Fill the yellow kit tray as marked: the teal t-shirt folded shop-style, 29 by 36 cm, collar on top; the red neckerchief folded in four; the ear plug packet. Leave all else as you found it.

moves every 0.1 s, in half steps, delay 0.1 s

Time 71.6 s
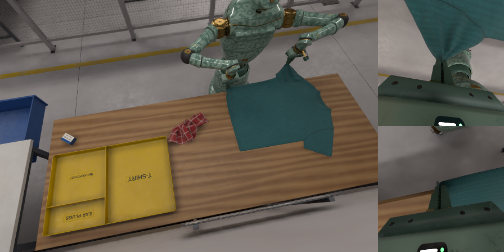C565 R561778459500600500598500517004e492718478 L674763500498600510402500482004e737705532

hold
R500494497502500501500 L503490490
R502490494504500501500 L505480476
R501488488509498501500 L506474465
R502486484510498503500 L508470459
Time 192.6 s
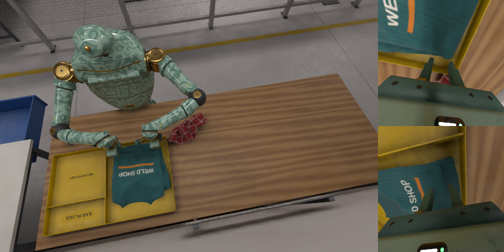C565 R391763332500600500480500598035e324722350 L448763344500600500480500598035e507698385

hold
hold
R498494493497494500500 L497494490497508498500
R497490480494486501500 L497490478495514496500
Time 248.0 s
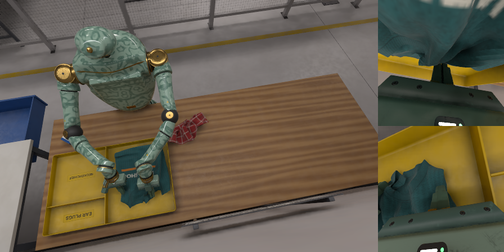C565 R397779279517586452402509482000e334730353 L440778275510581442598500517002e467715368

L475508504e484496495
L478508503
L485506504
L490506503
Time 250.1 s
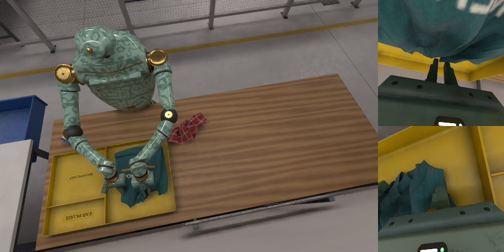C565 R397779279517586452402509482000e334731353 L437770276510581442598500518019e471711367

L540482507502500501500
L541492508504500501504
L543496509507500500500
L545498510507500500500
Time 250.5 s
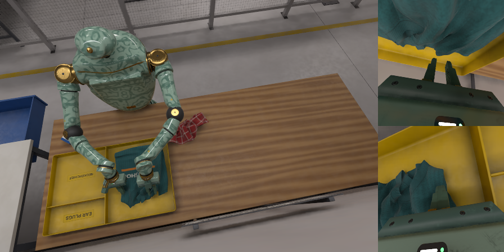C565 R397779279517586452402509482000e333731353 L446767277510582444598500518023e478709369

L546500511506500502500
L546500511506500502503
L537500510506500502500
L525500506504500501500
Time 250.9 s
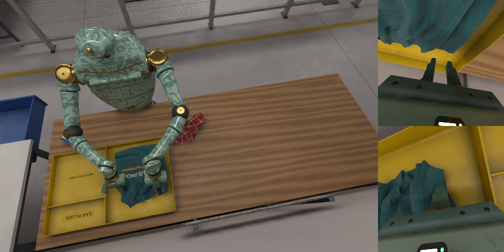C565 R397779279517586452402509482000e333731353 L456767280509585448598500518026e485709372

L514500505
hold
hold
hold
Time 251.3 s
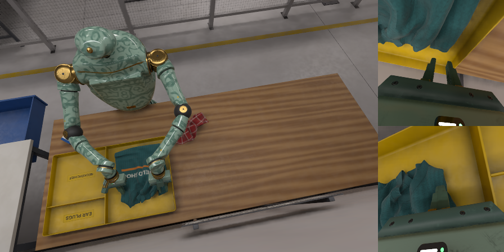C565 R397779279517586452402509482000e333731353 L458767280509586449598500518026e486709372

L485498494498500499500
L468498489496500499503
L458500487494500498500
L455500484494500498500
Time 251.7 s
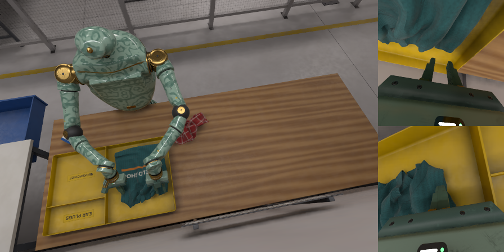C565 R397779279517586452402509482000e334731353 L452767278509584447598500518029e481709370

L456500485493500500500
L461502486491500499500
L467508488
L468514489497500500500
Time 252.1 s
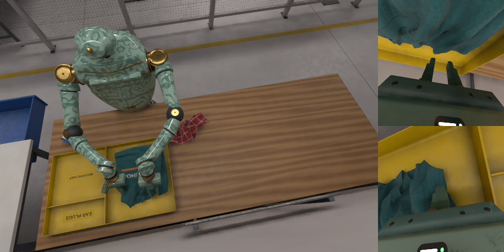C565 R397779279517586452402509482000e334731353 L444768275510581443598500518029e474710368

L476520492497500500500
L486524495
L494524498
L496522499
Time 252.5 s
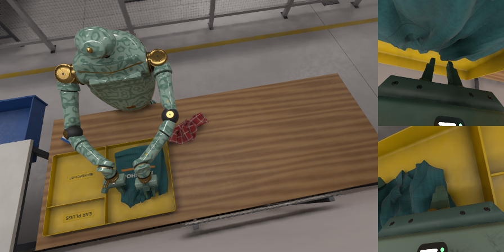C565 R397779279517586452402509482000e334731353 L440773274510581442598500518029e468713368

L499522502
L500520503
L499516502
L500510500
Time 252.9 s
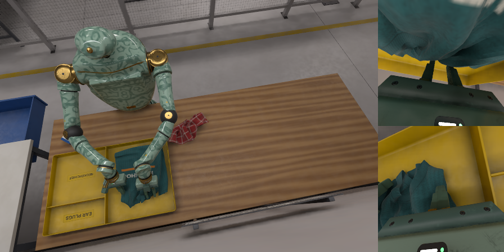C565 R397779279517586452402509482000e334731353 L440778274510581442598500517029e467715368

L500504500
hold
hold
L499500502500500500490
L499500502500500500490
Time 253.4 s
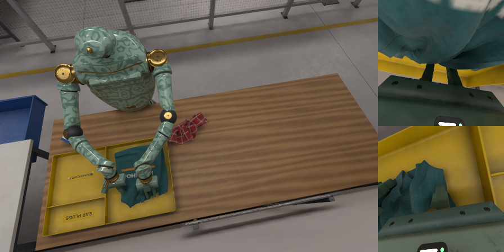C565 R397779279517586452402509482000e334731353 L440778274510581442598500517028e466715368

L500498500500500500504
hold
hold
L502500501500500500490
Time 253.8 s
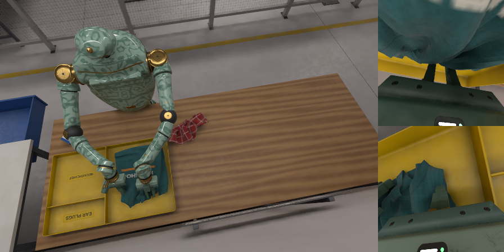C565 R397779279517586452402509482000e334731353 L440778274510581442598500517023e466715368

L502500501500500500490
L500500500500500500503
hold
hold
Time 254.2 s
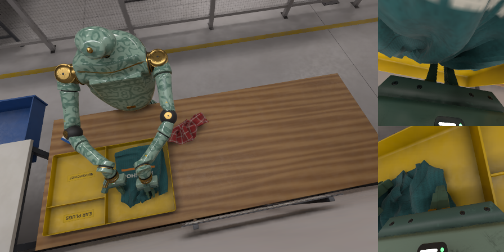C565 R397779279517586452402509482000e334731353 L440778274510581442598500517016e466715368

L499498502500500500492
hold
hold
L502500501500500500503
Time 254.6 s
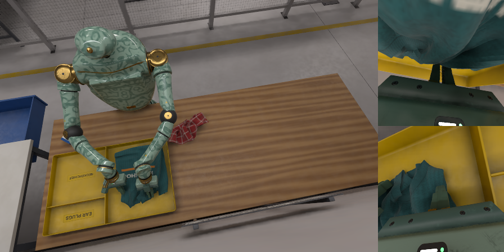C565 R397779279517586452402509482000e334731353 L440778274510581442598500517007e466715368

L502500501500500500495
L500500500
hold
hold
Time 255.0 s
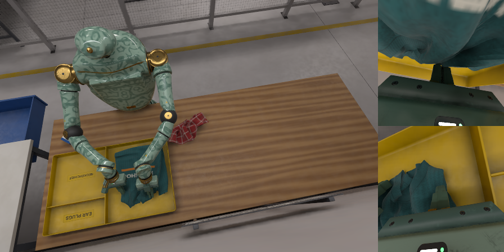C565 R397779279517586452402509482000e334731353 L440778274510581442598500517004e466715368

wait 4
L500492500
L500482503e508484496
L500474503e512482497
L503470502
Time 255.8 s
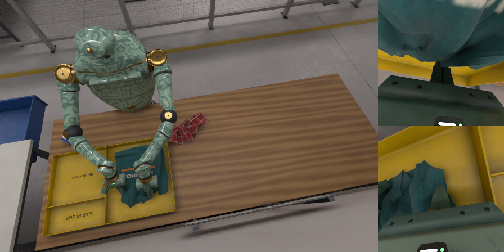C565 R397779279517586452402509482000e334730353 L440776274510581442598500517004e468713368

L503470502
L503468502
L508466506
L514464508
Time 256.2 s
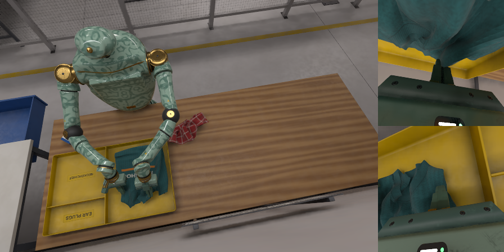C565 R397779279517586452402509482000e334730353 L440769275510581442598500517004e472710368

L517466507
L520472507
L524486508
L528496506
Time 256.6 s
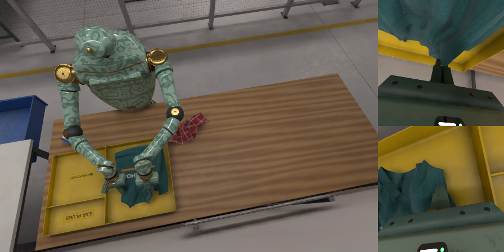C565 R397779279517586452402509482000e334730353 L444762276510581442598500518004e478708369

L531500505
L534502505
L536504504
L538506503
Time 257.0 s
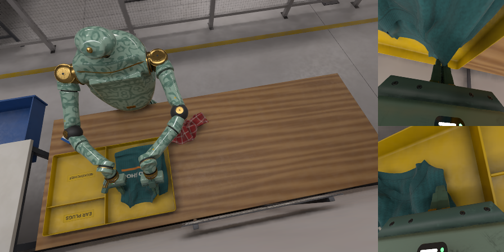C565 R397779279517586452402509482000e334730353 L452763277510581442598500518004e484708371

L533506502
L532508501
L530512500
L528516498
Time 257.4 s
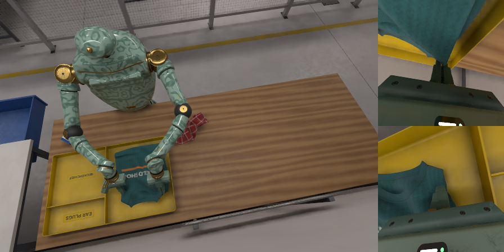C565 R397779279517586452402509482000e334730353 L459765277510581442598500518004e487709373

L525518496
L520520497
L512522497
L507522498
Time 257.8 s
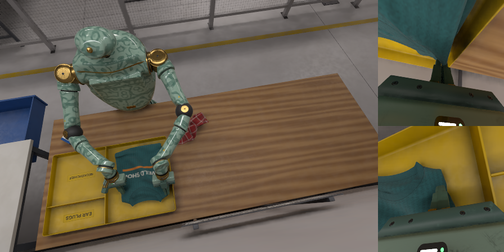C565 R397779279517586452402509482000e334730353 L464769277510581442598500518004e487711374

L504520498
L502518497
L501516498
L500510500
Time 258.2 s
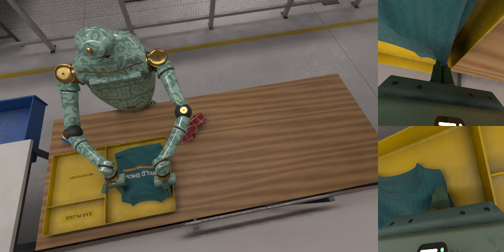C565 R397779279517586452402509482000e334730353 L465774276510581442598500517004e486713373

L500504500
hold
L500500500
hold
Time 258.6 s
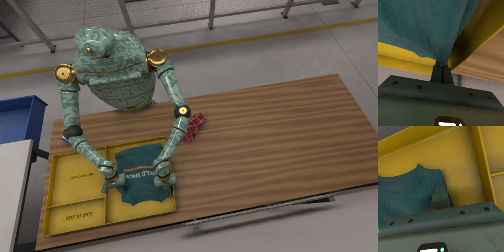C565 R397779279517586452402509482000e334730353 L465775276510581442598500517004e485713373

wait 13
L497500500
L493502500
L490504497
L490506497
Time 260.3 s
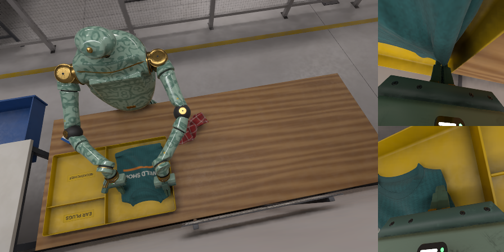C565 R397779279517586452402509482000e334730353 L463775276510581442598500517004e484714373

L488508499
L490510500
L493508500
L496506499
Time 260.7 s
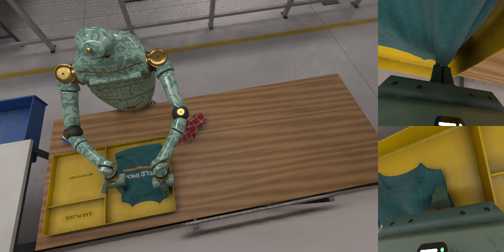C565 R397779279517586452402509482000e334730353 L461777275510581442598500517004e482715372

hold
hold
hold
L502500501500500500510
L506500502500500500514
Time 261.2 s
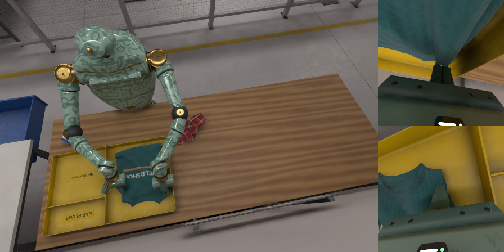C565 R397779279517586452402509482000e334730353 L461778275510581442598500517005e482715372

L506498502
L506492502
L503480502
L500472503e514480501
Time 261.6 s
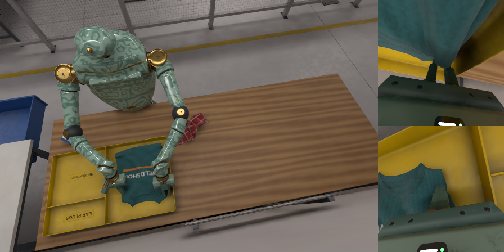C565 R397779279517586452402509482000e334730353 L463777276510581442598500517018e483714373

L500478503
hold
hold
hold
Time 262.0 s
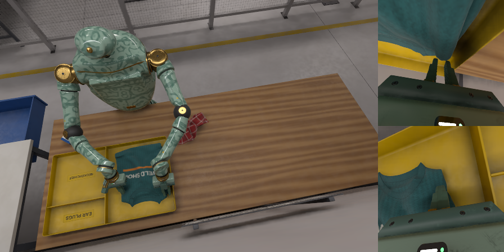C565 R397779279517586452402509482000e334730353 L463773276510581442598500517018e485712373

L498488503
L497476508
L494468515
L489464522503500500497
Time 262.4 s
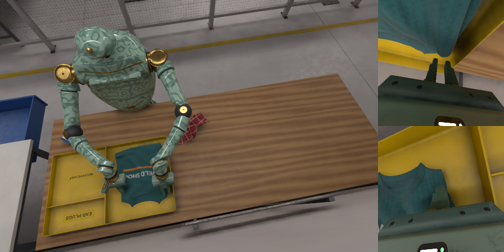C565 R397779279517586452402509482000e334730353 L462769278510581442598500517018e488710373

L488464531512500501500
L485464538519502504495
L480466547526500504500
L476470560529500504500
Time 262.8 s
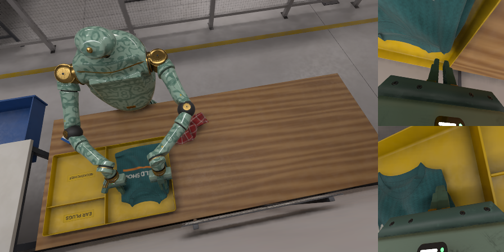C565 R397779279517586452402509482000e334730353 L458761286508588453598500518011e491705374

L472470569529502504500
L473470574529500504497
L476478564524500505500
L481486546518500503500
